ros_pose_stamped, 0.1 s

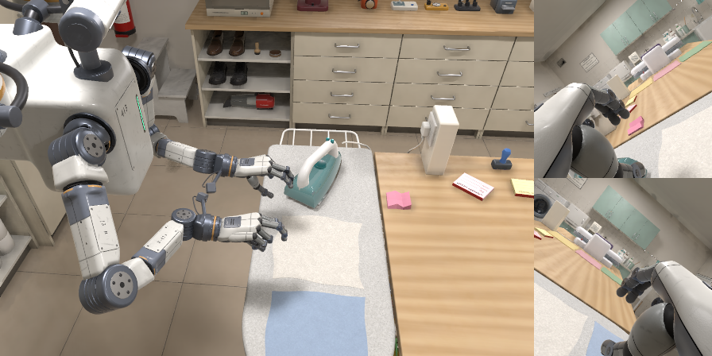R 431 -109 1029, 67 5 -74, 74 6 67, 56, tips 15 12 124, 24 82 125, 6 82 125, -10 40 66, -21 39 60. L 436 89 1025, 65 2 -76, -76 -4 -65, 56, tips 15 -11 124, 24 -82 126, 7 -82 125, -10 -40 66, -22 -39 59. Camera 507 -838 1875, -9 75 -66, 100 10 -2
right_pose: {position: {x: 0.4313, y: -0.1089, z: 1.0292}, orientation: {x: 0.633, y: 0.687, z: 0.260, w: 0.245}}
right_gripper: {position: 0.0558}
right_thumb: {thumb_x: 0.0150, thumb_y: 0.0116, thumb_z: 0.1243}
right_index: {index_x: 0.0236, index_y: 0.0824, index_z: 0.1255}
right_middle: {middle_x: 0.0064, middle_y: 0.0824, middle_z: 0.1252}
right_ring: {ring_x: -0.0100, ring_y: 0.0399, ring_z: 0.0656}
right_little: {little_x: -0.0213, little_y: 0.0392, little_z: 0.0600}
left_pose: {position: {x: 0.4358, y: 0.0885, z: 1.0251}, orientation: {x: -0.677, y: 0.649, z: -0.243, w: 0.247}}
left_gripper: {position: 0.0560}
left_thumb: {thumb_x: 0.0150, thumb_y: -0.0113, thumb_z: 0.1245}
left_index: {index_x: 0.0238, index_y: -0.0823, index_z: 0.1255}
left_middle: {middle_x: 0.0065, middle_y: -0.0823, middle_z: 0.1253}
left_ring: {ring_x: -0.0100, ring_y: -0.0404, ring_z: 0.0664}
left_little: {little_x: -0.0217, little_y: -0.0393, little_z: 0.0593}

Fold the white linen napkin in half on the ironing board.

right_pose: {position: {x: 0.4107, y: -0.1093, z: 0.9843}, orientation: {x: 0.642, y: 0.696, z: 0.234, w: 0.219}}
right_gripper: {position: 0.0562}
right_thumb: {thumb_x: 0.0151, thumb_y: 0.0108, thumb_z: 0.1244}
right_index: {index_x: 0.0235, index_y: 0.0825, index_z: 0.1255}
right_middle: {middle_x: 0.0060, middle_y: 0.0827, middle_z: 0.1252}
right_ring: {ring_x: -0.0104, ring_y: 0.0408, ring_z: 0.0662}
right_little: {little_x: -0.0210, little_y: 0.0392, little_z: 0.0604}
left_pose: {position: {x: 0.4138, y: 0.0898, z: 0.9794}, orientation: {x: -0.686, y: 0.656, z: -0.222, w: 0.221}}
left_gripper: {position: 0.0559}
left_thumb: {thumb_x: 0.0151, thumb_y: -0.0112, thumb_z: 0.1244}
left_index: {index_x: 0.0238, index_y: -0.0825, index_z: 0.1255}
left_middle: {middle_x: 0.0068, middle_y: -0.0822, middle_z: 0.1254}
left_ring: {ring_x: -0.0101, ring_y: -0.0408, ring_z: 0.0660}
left_little: {little_x: -0.0215, little_y: -0.0393, little_z: 0.0591}
